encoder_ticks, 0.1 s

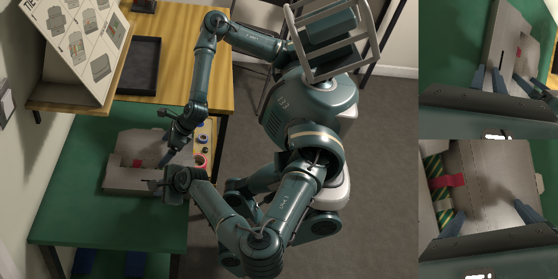R joints 107 6 -121 104 -110 60 102, 457 22 17, 45 4 -89, 9 -100 0, 109. L joints 99 70 -117 129 -123 41 85, 442 205 37, 51 -35 -78, 8 -89 45, 18. Torso joints 302. Base. Camera 311 911 989, 0 -71 -71, -99 -10 10
3265,2111,666,3235,795,2728,3212,109,3176,2842,713,3511,643,2509,3019,18,302,0,0,2048

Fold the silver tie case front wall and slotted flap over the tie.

3249,2106,657,3220,792,2719,3208,109,3163,2837,708,3498,637,2502,3016,18,301,0,0,2048
